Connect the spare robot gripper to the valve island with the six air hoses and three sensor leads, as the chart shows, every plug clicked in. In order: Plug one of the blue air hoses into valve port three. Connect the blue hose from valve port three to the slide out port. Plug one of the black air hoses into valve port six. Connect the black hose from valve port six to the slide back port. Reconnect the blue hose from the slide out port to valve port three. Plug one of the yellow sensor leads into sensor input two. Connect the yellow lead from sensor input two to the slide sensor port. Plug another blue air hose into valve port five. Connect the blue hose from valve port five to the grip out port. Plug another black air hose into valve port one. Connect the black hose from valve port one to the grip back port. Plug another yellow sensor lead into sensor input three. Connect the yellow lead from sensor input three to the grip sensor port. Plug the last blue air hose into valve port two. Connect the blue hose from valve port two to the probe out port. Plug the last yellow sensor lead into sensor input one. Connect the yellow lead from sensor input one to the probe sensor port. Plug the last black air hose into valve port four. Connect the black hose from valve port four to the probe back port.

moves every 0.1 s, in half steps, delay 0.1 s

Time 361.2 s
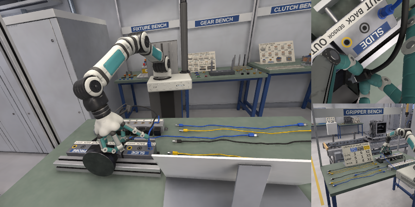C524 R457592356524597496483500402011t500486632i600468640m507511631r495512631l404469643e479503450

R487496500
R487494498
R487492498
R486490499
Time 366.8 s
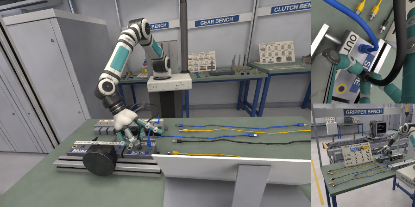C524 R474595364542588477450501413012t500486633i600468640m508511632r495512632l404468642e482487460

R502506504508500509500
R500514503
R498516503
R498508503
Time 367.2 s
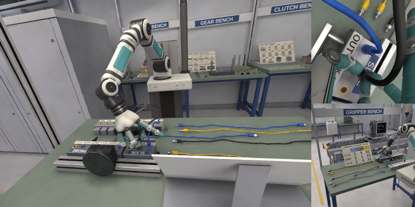C524 R474598365538590481450503413012t500486633i600468640m508511632r495512632l404468642e483488458

R498502503498500499500
R496502505
R495500504498500496500
R496500505498500496500
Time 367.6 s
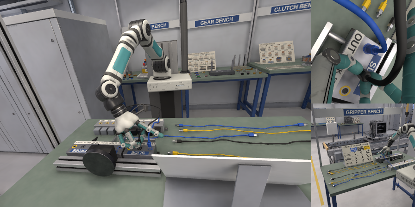C524 R474598365539590480451502413012t500486633i600468640m508511632r495512632l404468642e482489458

R496500505498500496500
hold
R496502505502500501500
R495502504504500508500
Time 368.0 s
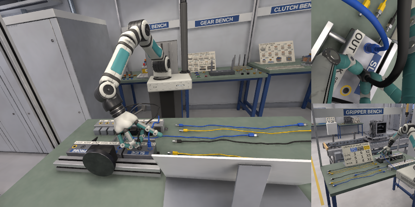C524 R473598365541589480451503413011t500486633i600468640m508511632r496513631l403468642e481489458

R496502505506500515500
R496502505511500518500
R496502505513500522500
R499502502515500524500
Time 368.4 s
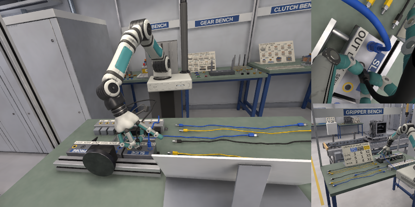C524 R472599366529595486450502413011t500486632i600468640m508510631r496513631l403468642e484488458

R500500503510500517500
hold
hold
hold
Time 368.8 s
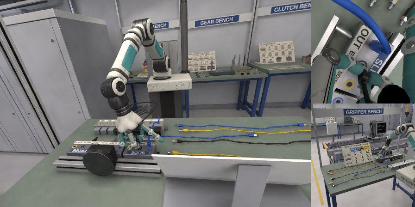C524 R472599366522597490450502413011t500486632i600468640m508510631r496513631l403468642e486488457

hold
hold
R503500502506500512500t500513490m492491493r504488492
R506502499512500521500t500518484i501499499m489487487r507484486l497499498
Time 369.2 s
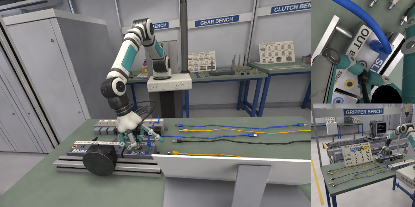C524 R472599366519598491450502413011t500486632i600468640m508510631r496513631l403468642e487488457

R506504499510500517500t500519484i500499500r507483486
R502508501t500519483m489486486r508483485
R500510503
R500512503
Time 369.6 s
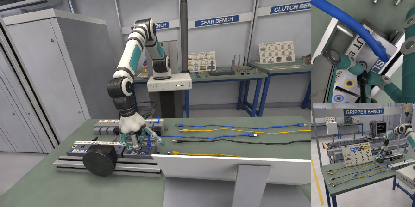C524 R473600366511599495450502413010t500487632i599467640m508510631r496513631l401467641e490489455

R500516503
R500516503
R500514503
R500516503
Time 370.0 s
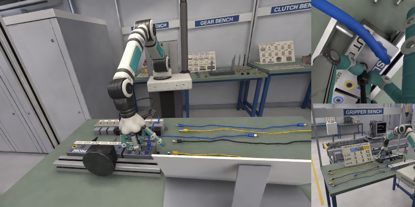C524 R473601366511599495450502413010t500487632i599467640m508510631r496513631l401467641e489490455

hold
hold
hold
hold
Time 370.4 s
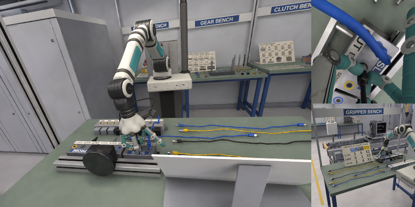C524 R473601366511599495450502413010t500487632i599467640m508510631r496513631l401467641e489490455

R500518503
R500520503
hold
hold
hold
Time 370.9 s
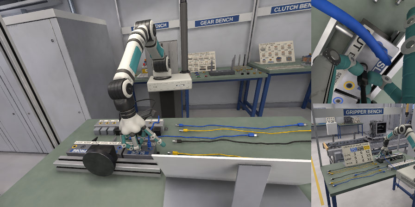C524 R473601366511599495450502413010t500487631i599467640m508509631r496513631l401467641e489490454

R500522503
R500524503
hold
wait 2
R500512503
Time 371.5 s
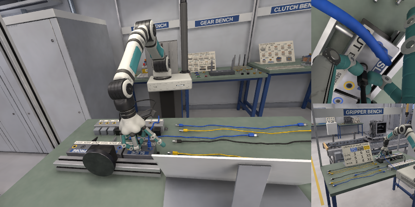C524 R473601366511599495450501413010t500487631i599467640m509509631r496513630l401467641e489490454

R500502503
R500502503
hold
R499502504
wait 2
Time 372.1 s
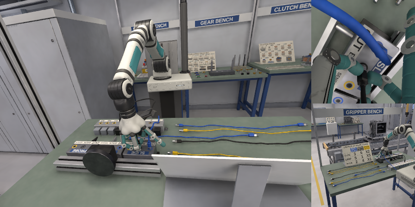C524 R473601366511599496450502413010t500487632i599467640m508509631r496513631l401467641e489490455

R505502504
R508502503
hold
hold
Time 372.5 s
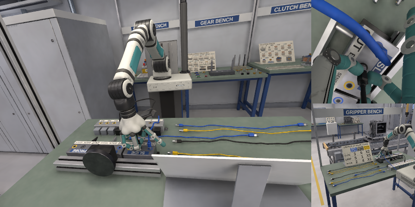C524 R473601366511599495450502413010t500487632i599467640m508509631r496513631l401467641e490489455

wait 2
R503504502
R503506502
R503510502
R505516504
R505520504
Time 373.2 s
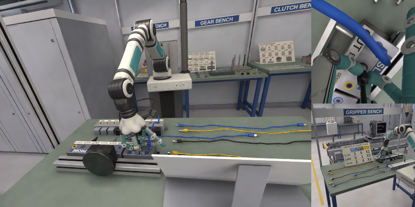C524 R473601366511599495450501413010t500487632i599467640m508509631r496513631l401467641e490490455

hold
hold
R505520504
R505522504
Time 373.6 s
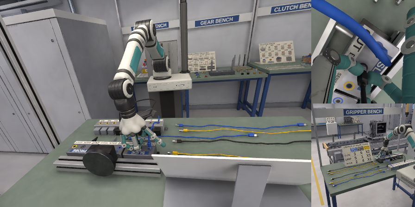C524 R473601366511599495450501413010t500487631i599467640m508509631r496513631l401467641e490490455

hold
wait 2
R505512504t500510493m494493494r504491494
R505508504t500499500m500499500r500499500l499500500
R502500504m500501500r500501500
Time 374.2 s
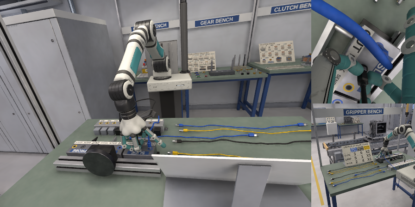C524 R473602365511599495450502413010t500486631i599467640m509509631r496513630l401467641e490490454

R501490506500500497500m499500500r501500500
R494470511494500491500m500501500r500501500
R485446516488500483500l501500501
R469422527479500472500t500496500m502503499r498501496
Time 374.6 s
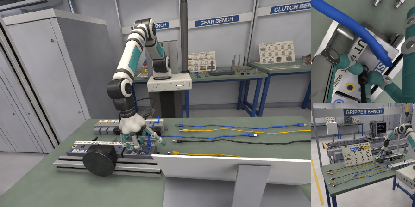C524 R473599367518598493450503413016t500486632i599467640m510511633r495517635l401467640e488487458

R458404539473500459500t500499500i502500499m500501498r500497495l499499499
R462412547471496455500t500496500i505498496m501503498r496502500l494498496
R469408541469494461500t500497501i509497493m501503501r496501502l491498493
R481398541471490475500t500494501i507498495m503505502r494504502l492498494
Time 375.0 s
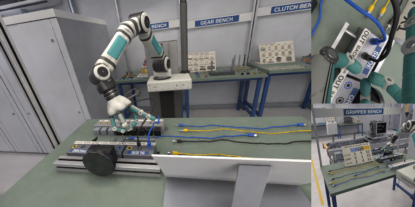C524 R466578375544586474452498412020t500482632i602466638m511514631r492516631l398467639e481477471

R493390542474488488500t500497500m501503501r496501501
R503386542476486499500t500495501i505499496m502504501r495503501l491497492
R505386539478486506500t500493500i506498495m504506500r495505500
R507396538482488507500t500491500m506508500r494508500
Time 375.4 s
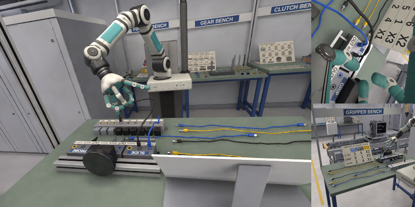C524 R466554383549579463461482410032t500475633i610464632m514519633r486519632l392465633e485466486

R506410532485490506500t500490504i503499497m507509504r493509504
R503436522489492504500t500490507m507509508r493510508l496499496
R501458516493494502500t500490510m505508509r495507509
R501480508497496500500t500490510i503499497m506509510r495507509
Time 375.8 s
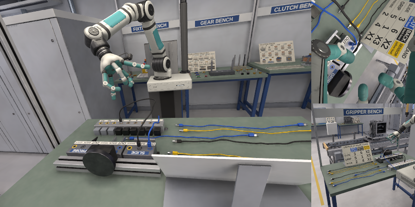C524 R467540388549577459467473410060t500462640i611464631m522530640r478531640l390464632e490461495

Rr496506507
Rt500497503
hold
hold
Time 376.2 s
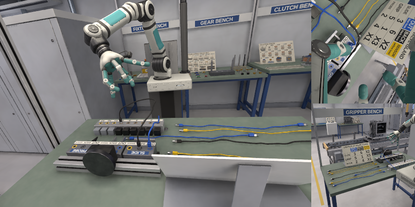C524 R467539388549577459468473409074t500456647i612464630m526536646r474536646l390464632e490461495

R508498513504504501500t500501499i501500499m499499499r501499499l497499497
R517496528510510503500t500504499m498498499r502497499l498499498
R532494547521518506500t500511496i499500501m494492498r506492498l500499500
R547494563530526507500t500502497i502499498m498497497r502497497l498499497
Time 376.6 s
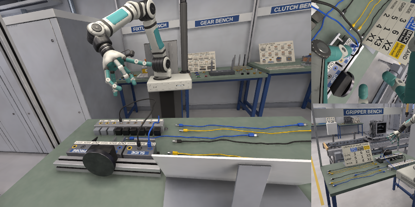C524 R471539394545581462461480410065t500461645i611464631m524534645r476533645l390464632e494459500

R558496579536534509500t500499500i502499498m499498499r500499499
R562500587539538512500t500505498i499500500m497495497r503495497l500501500
R559510587539540515500t500500497i501500499m500500497r500500497l497499497
R554522584538544516500t500502493m499498493r502498493
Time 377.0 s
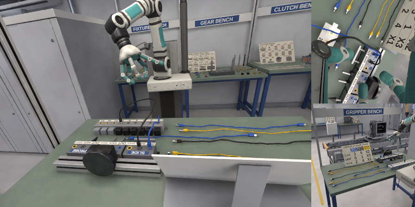C524 R483540412529593476439498421055t500465642i609464632m521529642r479529642l392465634e505455516

R550538583538548516500t500502493m500500495r500500495
R546550582535548517500t500504494m498498494r502498494
R542558580531548519500t500506496m498497495r502497495
R539562577528550519500t500502497m497496496r502496496
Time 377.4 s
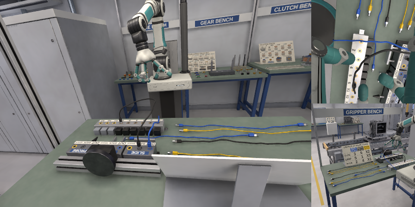C524 R493550429510599493414505448050t500468634i611464631m519527634r481527634l391464632e509455527

R531568569524546518500t500504498m497496498r503496498
R523576560516538515500t500501499
R512584544507528508500t500501500m497496500r503496500
R502590534500522503500t500501500m497496500r503496500
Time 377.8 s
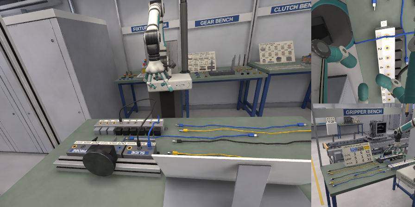C524 R498567442499600504403500475041t500471632i611464631m516523633r483523633l391464632e509455528

R495594526497518500500
R493596522494514498500t500502500
R492592517494510498500t500504500
R491584516496508499500t500503499i501500499m498498499r502498499l498499498
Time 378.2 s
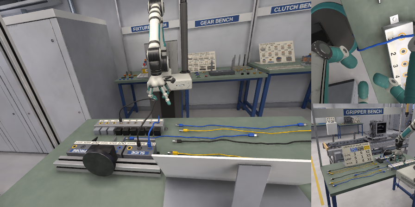C524 R498588447500600502401500486035t500473632i611464631m514520632r486520633l391464632e508455519

R490572510t500501500i502499498m500500501r500499500l497499497
R491558506497502500500t500501500m500499500r500499500
R492540504t500501501i503499497m501501501r499501501l496499496
R493522502m501501500
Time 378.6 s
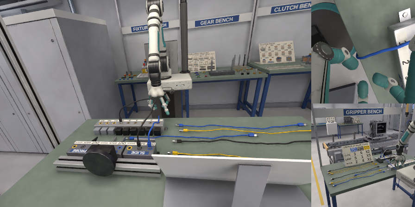C524 R496601448500600500401500489032t500475632i612464630m514519633r486519632l391464632e506456508

R496510502m500501500r500501500
R499502502
hold
hold
hold
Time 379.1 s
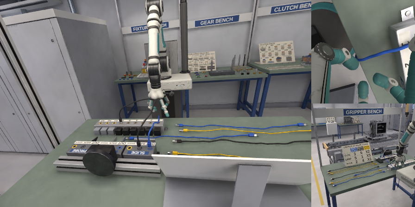C524 R496602448500600500401500489033t500476633i612464630m514520633r486520633l390464632e506456506

hold
hold
R497500500
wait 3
R497512500498502499500t500501500m500499500r500499500l497499498
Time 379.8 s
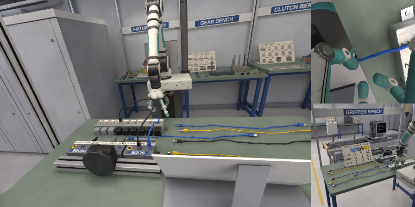C524 R495602448500600500401500489033t500476633i612464630m514520633r486520633l390464632e505456506

R497526498494502498500i501500499m499499500l497499497
R494540495491504498500t500502499m499498499r501498499l498500498
R492542494493504500500t500501500i502499498m500499500r501499500l498500498
R495528496496502499500l499500499
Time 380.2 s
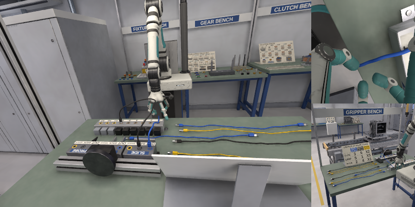C524 R495610447501600496400500491030t500477632i611464631m513519632r487518632l388464630e504458498

hold
Ri501500499
R499498502
hold
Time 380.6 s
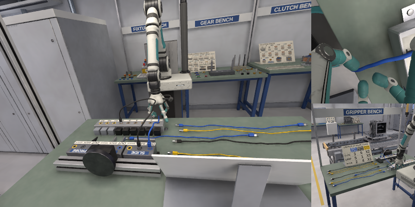C524 R494611447501600495400500491030t500477633i612464630m514519633r487518632l387464629e503459497

hold
R499508504503476502500t500501500i502499498m499499500
R498518509506456502500t500502500i502499498r501499500
R497522510504466501500t500502499i501500499m499499499r501498499l501500501
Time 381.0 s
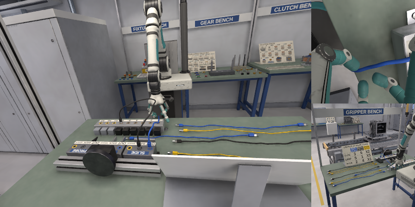C524 R494614448501600498404500472028t500479633i613463629m513518633r487518632l387464629e503460494

R496520512t500501500m499499500r501499500l500499500
R497514510t500501499m499499499l500500501
R499504504t500503498i498501502m498497498r502498498l503501503
Rt500502500i501499499m498498500r501498500l500501500
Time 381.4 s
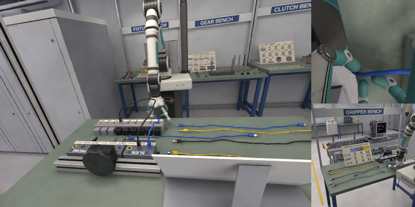C524 R494616449501600498405500470025t500480631i612464630m512517632r488517632l388463630e502461491

Rt500504501m498497501r502497501l499500499
Rm498497501r502497501
Rt500504501m497496501r503496501
Rt500505500m497496500r503496500
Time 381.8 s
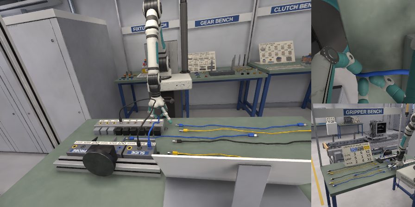C524 R494616449500600498405500470016t500484633i613463629m510513633r490513633l389464631e502461491

Rt500505500m497496500r503496500
Rt500505500m497496500r503495500
Rt500505500m497496500r503496500
Rt500505499m496495499r504495499
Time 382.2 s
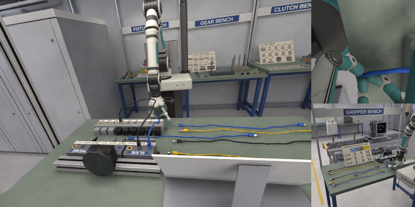C524 R494616449500600498405500470006t500489634i613463629m508510634r493509634l389464631e502461491

Rt500506499m495494500r505494501
Rt500501498m498499498r505494500
Rt500506495i499501501m496495495r504495495l499499499
Rt500512490i497501503m493491491r507492490l501500501
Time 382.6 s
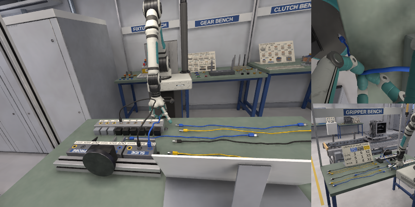C524 R494616449500600498405500470004t500488635i613463629m507508635r494506636l389464631e502461491

Rt500517487i494502506m491488489r509490488l504501504
Ri494502505l507502506
Ri494502505l507502506
Ri494502505l506502505
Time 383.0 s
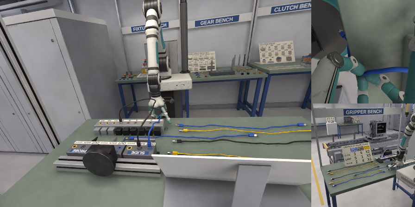C524 R494616449500600498405500470003t500490635i606465635m506507634r494507635l395466636e502461491

Ri494502505l505502504
Ri494502504
Ri497501502
Ri498501501
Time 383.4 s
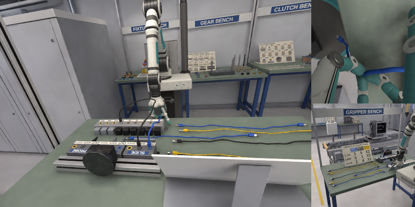C524 R494616449500600498405500470003t500490635i599468640m506507634r494507635l399467640e502461491

Ri496501502
Rl501500500
Ri495501503
Ri495502502
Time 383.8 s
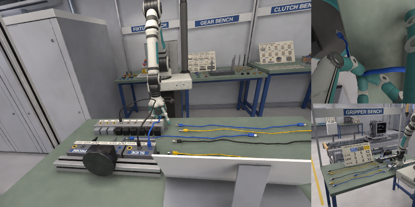C524 R494616449500600498405500470003t500490635i595469642m506507634r494507635l401468640e502461491

Rl504501502
Ri497501501l506502503
Ri497501501l506502503
Rl505502503
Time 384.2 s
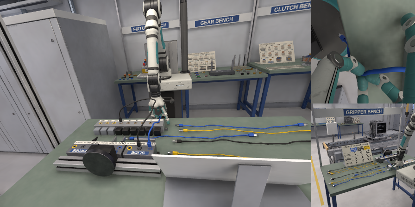C524 R494616449500600498405500470003t500490635i591471644m506507634r494507635l406469643e502461491

Rl505502502
hold
hold
hold
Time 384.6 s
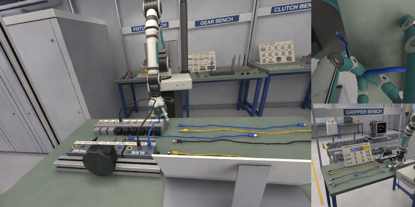C524 R494616449500600498405500470003t500490635i589471645m506507634r494507635l411471645e502461491

hold
hold
hold
hold
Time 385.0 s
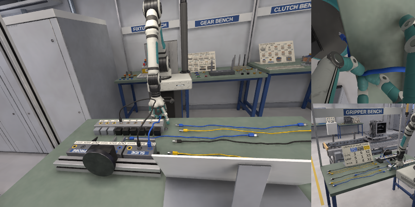C524 R494616449500600498405500470003t500490635i589471645m506507634r494507635l411471645e502461491

hold
hold
hold
hold
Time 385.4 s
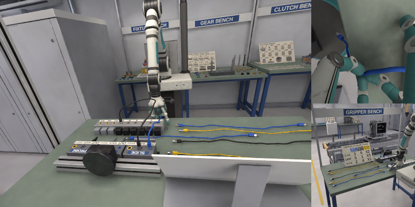C524 R494616449500600498405500470003t500490635i589471645m506507634r494507635l411471645e502461491

hold
hold
hold
hold
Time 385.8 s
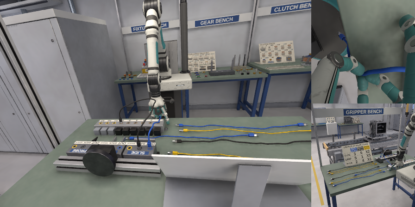C524 R494616449500600498405500470003t500490635i589471645m506507634r494507635l411471645e502461491

hold
hold
hold
hold
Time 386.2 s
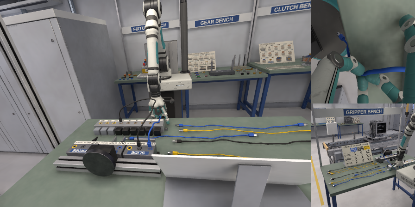C524 R494616449500600498405500470003t500490635i589471645m506507634r494507635l411471645e502461491

hold
hold
hold
hold
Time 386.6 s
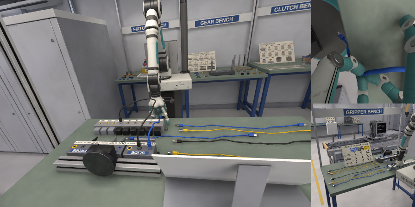C524 R494616449500600498405500470003t500490635i589471645m506507634r494507635l411471645e502461491

hold
R501494498502502501500
R505486496504504501500
R511474496506506502500
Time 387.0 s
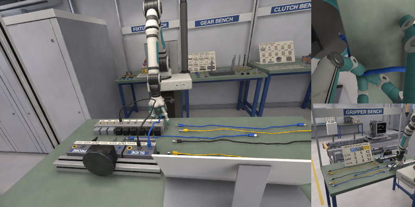C524 R495615448500600499404500472003t500490635i589471645m506507634r494507635l411471645e503460492

R516464492509510502500
R523456490509512502500
R527452488507514500500
R530454490506514502500
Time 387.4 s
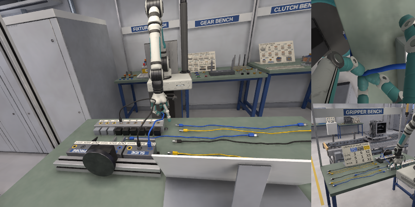C524 R499606446499600505402500480003t500491635i589471645m506507634r495507635l411471645e506458498

R534454491504514501500r509488488
R536456492503514500500
R534456491501514498500
R534456491501514498500
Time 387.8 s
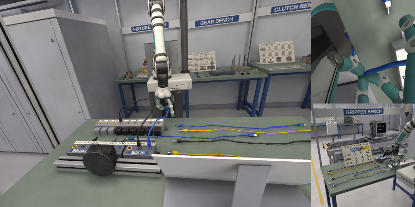C524 R507597444499600507400499490003t500491635i589471645m506507634r495507635l411471645e508457505

R534456491501514498500
R534456488500514500500
R532456487500514500500
R534456485498514499500
